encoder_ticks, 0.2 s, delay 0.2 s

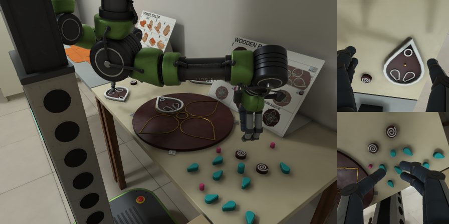R joints 46 -16 109 40 -102 80, 309 -358 158, 0 0 -100, -51 -86 0, 25, tips 0 -22 145, 12 20 146, -12 21 147. L joints 22 -20 99 -15 -112 -24, 245 312 75, 8 1 -100, -100 2 -8, 126, tips 0 74 145, 12 -74 146, -12 -73 147. Torso joints 808. Base. Camera -180 -726 598, 45 72 -53, 83 -56 -5
2569,1865,3293,2498,885,2962,25,0,-22,145,12,20,146,-12,21,147,2297,1819,3176,1878,779,1770,126,0,74,145,12,-74,146,-12,-73,147,808,0,0,2048

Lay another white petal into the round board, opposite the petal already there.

2570,1864,3293,2498,885,2961,25,0,-22,145,12,19,146,-12,21,147,2474,1873,3071,1754,847,1586,126,0,74,145,12,-74,146,-12,-73,147,808,0,0,2048
